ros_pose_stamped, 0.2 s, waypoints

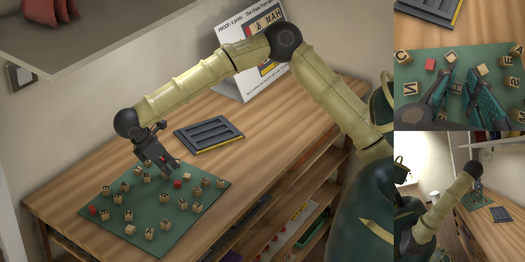R 721 5 53, -23 -44 -87, -89 46 0, 21. Base. Camera -11 1078 1150, 41 -69 -60, -86 -51 0
pose: {position: {x: 0.7210, y: 0.0049, z: 0.0532}, orientation: {x: 0.503, y: -0.825, z: 0.133, w: 0.222}}
gripper: {position: 0.0208}
base: {forward: 0.0000, left: 0.0000, turn_left: 0.000}

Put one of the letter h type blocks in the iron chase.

pose: {position: {x: 0.7136, y: -0.0002, z: 0.0873}, orientation: {x: 0.503, y: -0.825, z: 0.133, w: 0.221}}
gripper: {position: 0.0130}
base: {forward: -0.0001, left: 0.0000, turn_left: 0.000}
